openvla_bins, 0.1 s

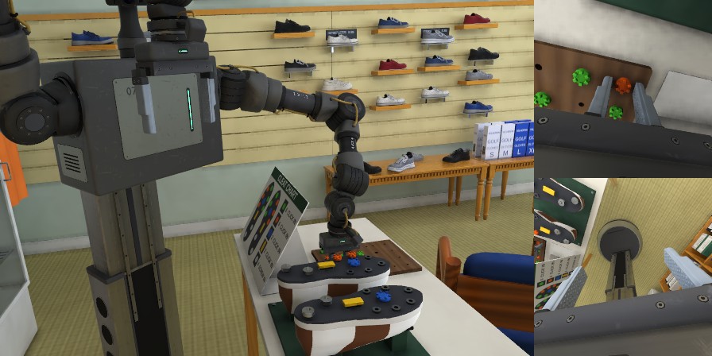R -141 -95 661, 5 96 28, -65 24 -72, 110. L 218 278 1214, 5 96 28, -98 10 -17, 31. Base. Camera 1442, -5 -96 -28

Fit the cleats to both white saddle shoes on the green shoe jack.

128 128 128 128 128 128 255 128 128 128 128 128 128 0 128 128 128
